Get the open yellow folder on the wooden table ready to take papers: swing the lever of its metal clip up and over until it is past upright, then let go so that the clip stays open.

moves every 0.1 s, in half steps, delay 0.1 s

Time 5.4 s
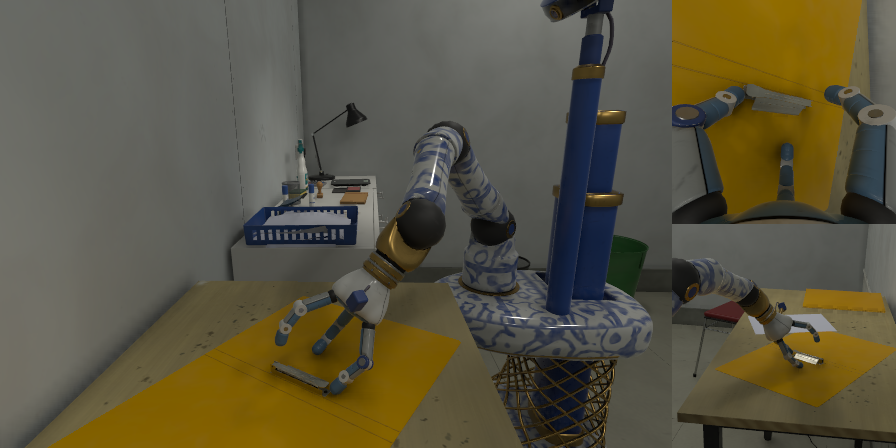C515 R487586380435574481443470577098t500443646i550529647m454532646e555517465

R493508502489516515500m493497501
R495506506485512514500m491497500
R496502509480512510500m488494500
R496500512475512504500m486494500
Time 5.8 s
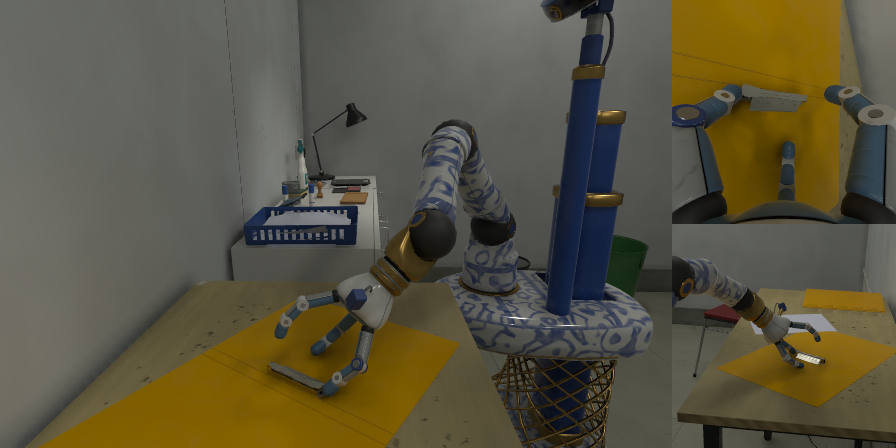C515 R486586381427566482454472584098t500440647i550529647m458532646e558517463

R497502515471512499500t500503500m484494500e544474497
R495506516474512496500m482494500e584474467
R492500514475512497500t500505500m478495500e597484455
R489494512475514497500t500505500m474496499e580494462
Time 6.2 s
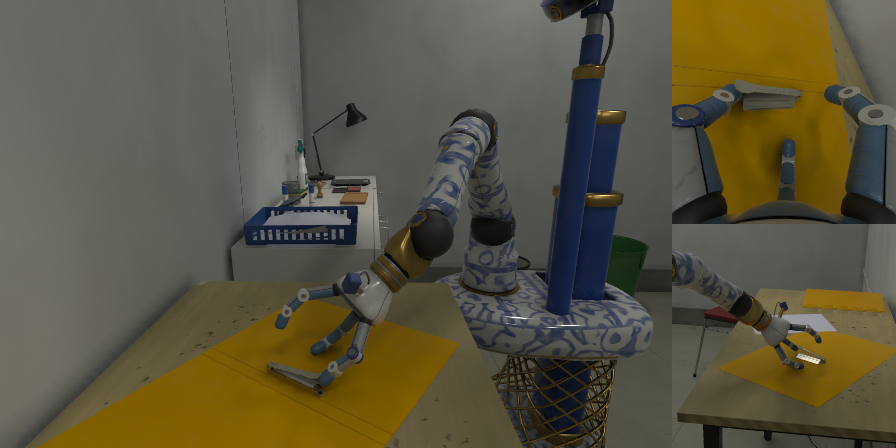C515 R485585383426562476460487591095t500440647i550529647m462529646e568512462

R488496513472516494500m474499499e564502467
R489498515469520495500m472500498e555508468
R491498516469524495500m471501497e546510471
R489498515472526494500t500499500m470503497e536512474
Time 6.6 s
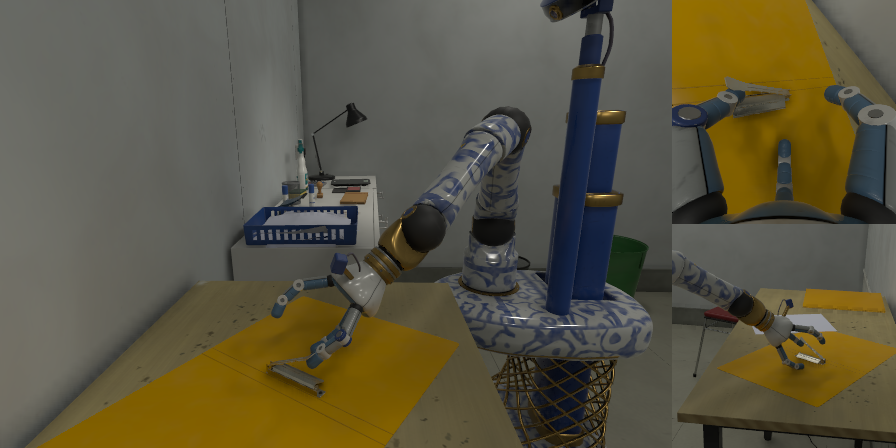C515 R483582386425560473471505595093t500444647i550529647m458525647e581511456

R491498513474526491500t500498500m470504496e525512479
R491500513475526490500m471506495e517512483
R491502513478528489500m473507495
R491504513481528489500m474508494
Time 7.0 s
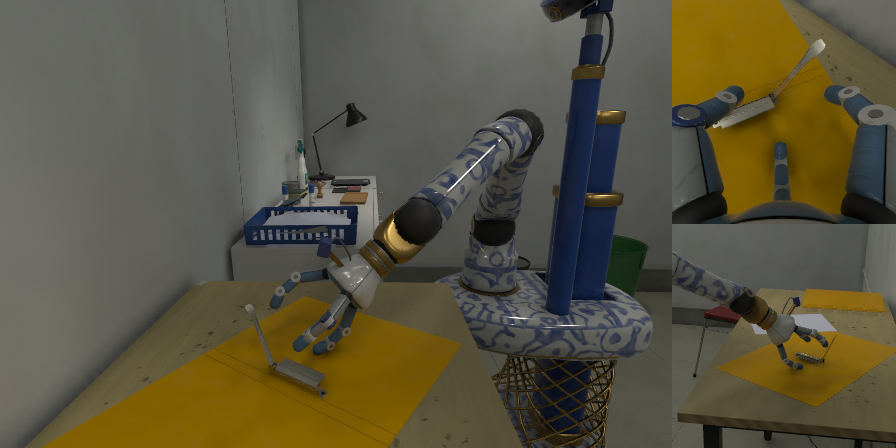C515 R481580389424561476489523597098t500442647i550529647m449522647e586512453

R494506508486520492500m475508495
Rm478511495
Rm480512496
Rm480513496
